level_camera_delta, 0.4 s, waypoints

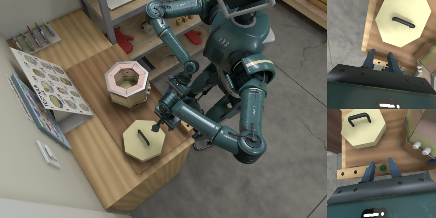R 40 953 542, -49 77 -41, -64 -1 77, 37. L 30 881 372, 0 100 0, -68 0 73, 36. Base. Camera 1872, 1 89 46, 100 -2 0

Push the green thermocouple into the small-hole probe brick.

R499530500498501500500 B500500500
